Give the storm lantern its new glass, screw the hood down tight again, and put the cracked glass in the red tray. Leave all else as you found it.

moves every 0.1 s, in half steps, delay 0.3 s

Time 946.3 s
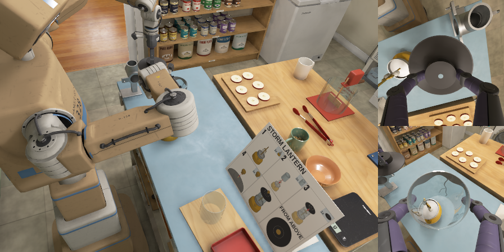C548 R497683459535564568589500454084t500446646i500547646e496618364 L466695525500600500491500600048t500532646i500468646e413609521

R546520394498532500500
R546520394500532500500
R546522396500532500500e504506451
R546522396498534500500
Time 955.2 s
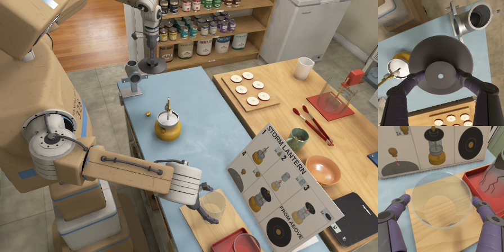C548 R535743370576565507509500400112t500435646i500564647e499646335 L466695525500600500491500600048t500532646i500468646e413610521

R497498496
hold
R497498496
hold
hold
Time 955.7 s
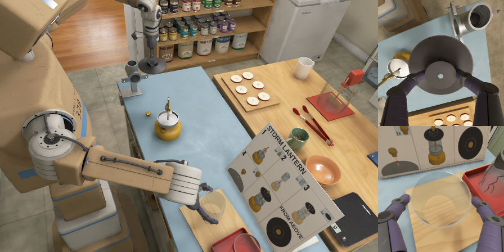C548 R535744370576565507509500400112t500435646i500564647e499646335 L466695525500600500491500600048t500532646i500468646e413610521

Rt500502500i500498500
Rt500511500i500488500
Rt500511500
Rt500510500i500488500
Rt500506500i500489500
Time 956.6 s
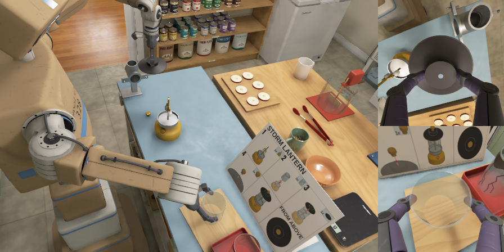C548 R535744369576565507509500400088t500447646i500551647e499646335 L466695525500600500491500600048t500532646i500468646e413610521

Rt500516500i500472496
Rt500521498i500471495
Ri500471495
R498496500
R498482500e498498484
R498462500e497488468
R496434499500498498500e495472456
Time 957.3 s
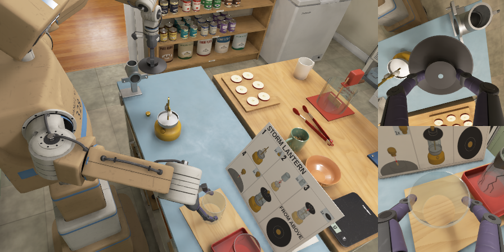C548 R535744369576565507509500400084t500447646i500547647e499646335 L466695525500600500491500600048t500532646i500468646e413610521

R494410503
R492396513500494500500
R486396527500488500500
R479400550500482500500
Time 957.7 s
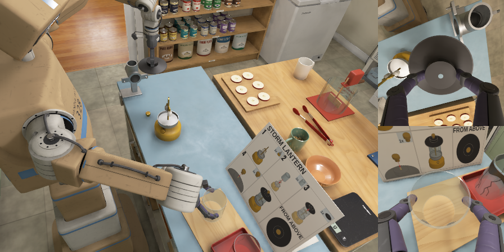C548 R535736369576564507509500400084t500447646i500547647e498643328 L466695525500600500491500600048t500532646i500468646e413609521

R470412569500474498500
R463430587500468498500e516466548
R455448598500462500500e513466546
R451460603498460500500e509480541
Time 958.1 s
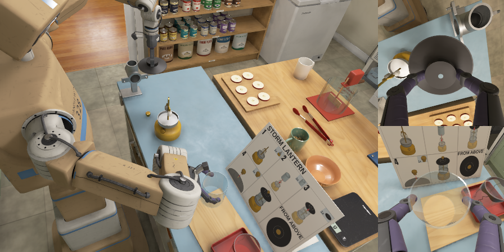C548 R532715376575565515519501402084t500447646i500548647e497637321 L466695525500600500491500600048t500532646i500468646e413609521

R452462605500460500500e505486534
R451464603500460500500
R450464605500458500500
R450462607502456500500
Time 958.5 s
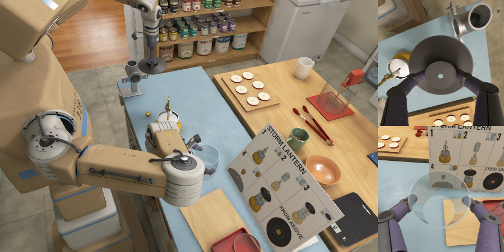C548 R525704394570564532541500409084t500447646i500548647e499631330 L466696525500600500491500600048t500532646i500468646e413610521

R452462605502456500500
R451464603502458500500e502490536
R452464605502458502500
R454462604500458502500
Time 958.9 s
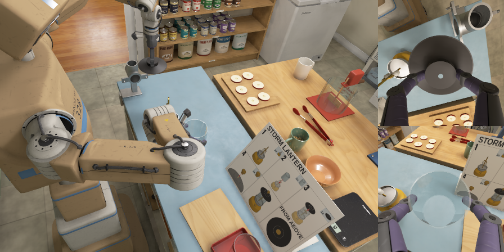C548 R513696420555564553570499428084t500447646i500547647e500629338 L466695525500600500491500600048t500532646i500468646e413609521

R455464602500458500500
R463468585502464500500
R471474563502474502500
R481484533502486502500
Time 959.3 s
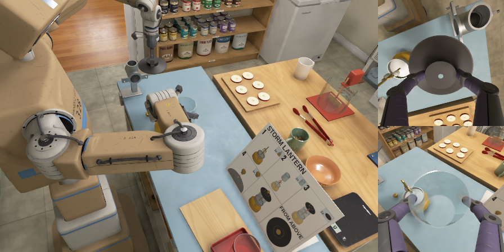C548 R503689443536565567588499453084t500447646i500547647e500626348 L466695525500600500491500600048t500532646i500468646e413609521

R491492509502494500500
R498496498502498500500
hold
hold
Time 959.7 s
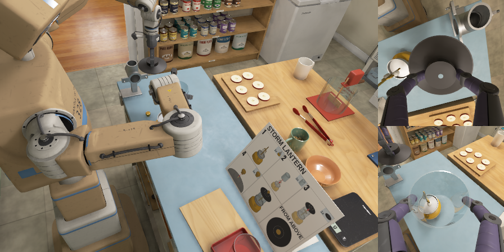C548 R497684458522565573596500471084t500447646i500547647e499625356 L466696525500600500491500600048t500532646i500468646e413609521

hold
R489498518
R478498542
R469498562
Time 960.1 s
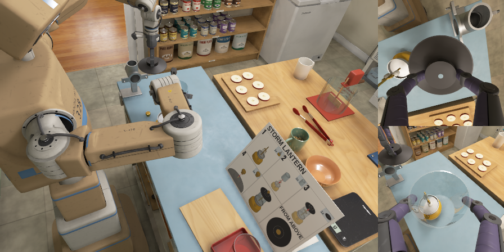C548 R497684458521564574596500472084t500447646i500547647e499625355 L466695525500600500491500600048t500532646i500468646e413609521

R465504572
R469522560
R478542538
R488558514
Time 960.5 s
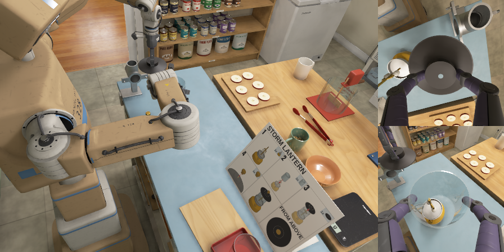C548 R493685467521564574596500472084t500447646i500547647e497625365 L466695525500600500491500600048t500532646i500468646e413609521

R496564501
R499568494
R499570494
R497570496e493540507
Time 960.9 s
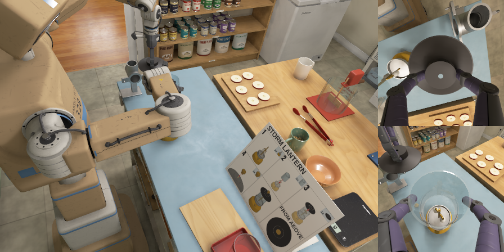C548 R488693477521565573596500472084t500447646i500547647e493632375 L466696526500600500491500600048t500532646i500468646e413609521

R497566496e488528516
R499560494e490526512
R499548494
R499526494
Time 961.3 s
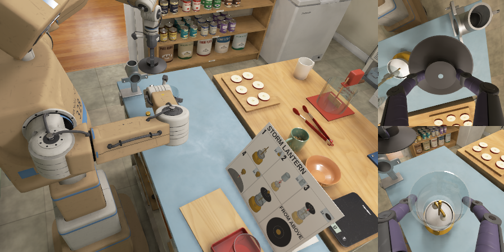C548 R488709477521564573596500472084t500447646i500547647e492641376 L466695525500600500491500600048t500532646i500468646e413609521

hold
R497496496
hold
hold
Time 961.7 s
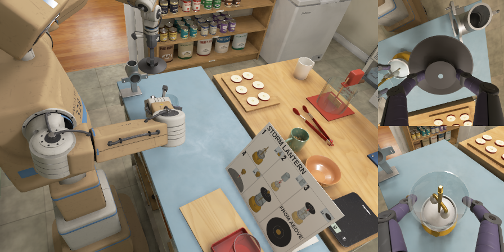C548 R488720477521564573596500472084t500447646i500547647e490646378 L466695525500600500491500600048t500532646i500468646e413609521

R497498496
R497502496
R499508496
R499512496
R497516496
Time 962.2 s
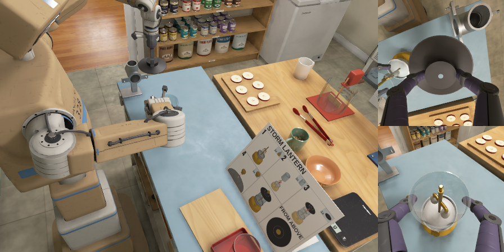C548 R488720477521564574596500472084t500447646i500547647e490647378 L466695525500600500491500600048t500532646i500468646e413609521

R497514496
R497506496
hold
R499500496
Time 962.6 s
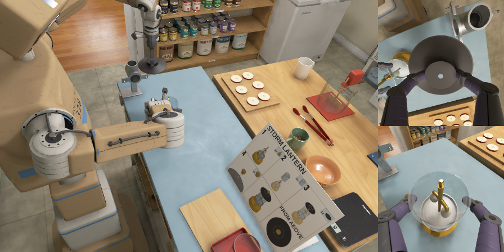C548 R488724477521564573596500472084t500447646i500547647e489649378 L466695525500600500491500600048t500532646i500468646e413609521

hold
Rt500515500i500477498
Rt500505500i500492500
Rt500499500i500501500
R499498496t500497500i500503500
Rt500495500i500505500
Rt500485500i500518500
R499496494
R493484483t500491500i500513500
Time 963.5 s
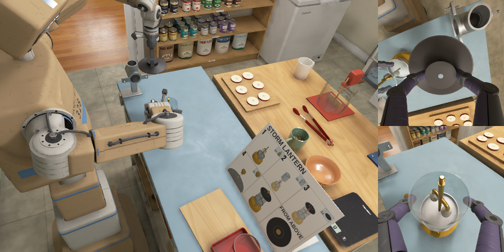C548 R488725477521564574596500472088t500445646i500550647e489649379 L466696525500600500491500600048t500532646i500468646e413609521

R489472467t500499500i500504499
R487462455
R486458450 L499496492
R486456448 L504496477
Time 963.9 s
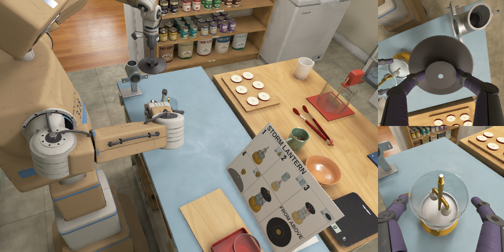C548 R488724476521564574596500472119t500431646i500567647e490649377 L466696526500600500491500600048t500532646i500468646e413609521

R489456445 L514496457
R499460441500504500500 L524494435
R510464436500508502500 L534492418
R527472427500510502500 L535492414
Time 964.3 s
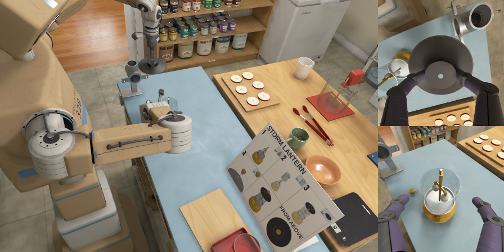C548 R485715466522564574596500472118t500432646i500567646e495642369 L467695524500600500491500600048t500532646i500468646e414609520

R542476417500514500500 L535494412e545500440
R549478413500516500500 L535494412
R551482415498518500500 L537494411
R552484417498518500500 L535494412
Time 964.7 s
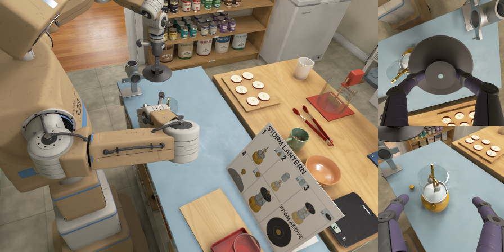C548 R487709454524564573595501469118t500432646i500567646e499636357 L473695511500600500491500600048t500532646i500468646e421610512

R552482419500518500500 L533496416
R552480419500518498500e489486419 L527506429
R548484422500516498500e484486424 L520520446
R537486438500512500500 L507534470
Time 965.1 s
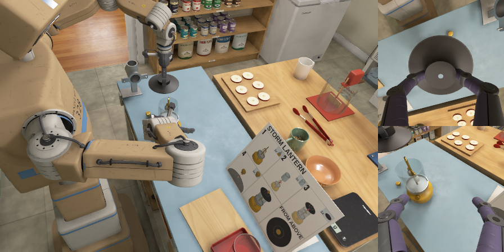C548 R499704433534564569590501456118t500432646i500567646e500633339 L483694489500600500491500600048t500532646i500468646e430610498

R524490460498510500500 L499542492
R511492482 L496542503
L495538505
L494520503
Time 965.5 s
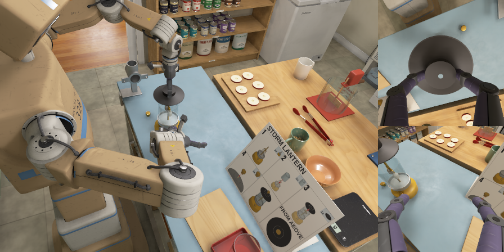C548 R511701416541564565584501446118t500432646i500567646e497630322 L488699477499600500491500600048t500532646i500468646e435615487

hold
hold
hold
L494496501
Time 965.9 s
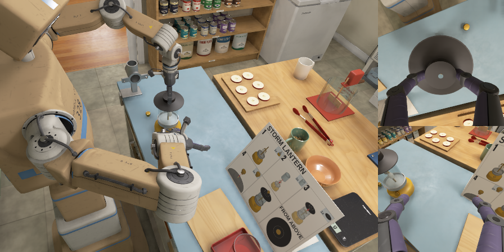C548 R513701414543565563583500444118t500432646i500567646e496630319 L488707477500600500491500600048t500532646i500468646e436620488

hold
R496498503 L494496503
R497496505 L493496505
hold
hold
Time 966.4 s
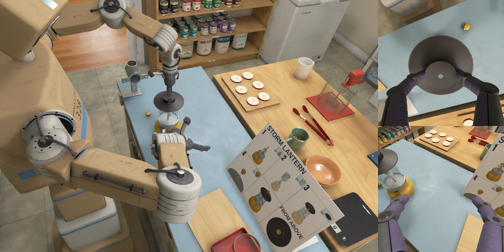C548 R513701414543565563583500444118t500432646i500567646e496629319 L488707477500600500491500600048t500532646i500468646e436620488

L494498501
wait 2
L494500501
L494504501
L494510501
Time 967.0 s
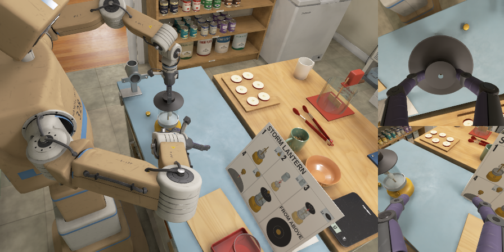C548 R513701414543564563583500444118t500432646i500567646e496629320 L488707478500600500491500600048t500532646i500468646e436620489

L494514501
L494516501500502500500
L494512501
L494506501
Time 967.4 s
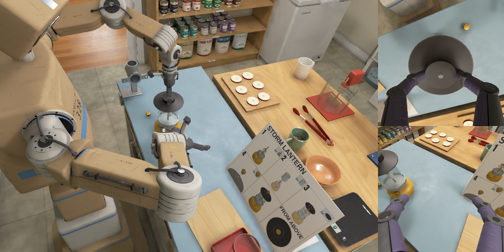C548 R513701414543564563583500444118t500432646i500567646e496629320 L488709478500600500491500600048t500532646i500468646e436621489

hold
hold
Lt500482495i500526493
L494500499t500495499i500508499
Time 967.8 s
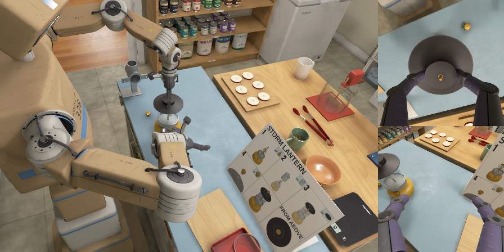C548 R513701414543564563583500444118t500432646i500567646e496629320 L488711478500600500492500600048t500532646i500468646e436623489

Lt500501500i500499500
Lt500503500i500497500
L494498501t500504500i500495500
L494496501
L496480501t500503500
L494462501
L487454506
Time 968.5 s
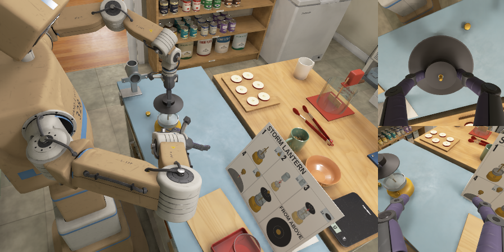C548 R513701414543565563583500444118t500432646i500567646e496629320 L488711478500600500492500600055t500536646i500464646e436623489

L478456518
L456470539
L430488560e459476585
L418500574e448482593
